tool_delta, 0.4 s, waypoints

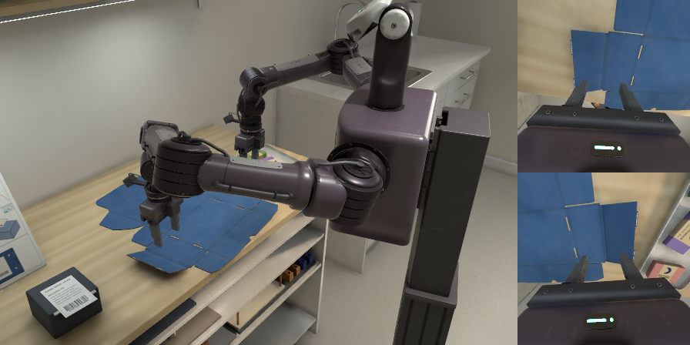R -24 752 1372, -4 100 -7, 50 7 87, 59. L -229 753 1014, 4 100 7, 49 -8 87, 60. Base. Camera 850, 1 49 87, 100 -1 0

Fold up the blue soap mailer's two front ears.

R423473532500500500500 L423529532499500500500 B500500500
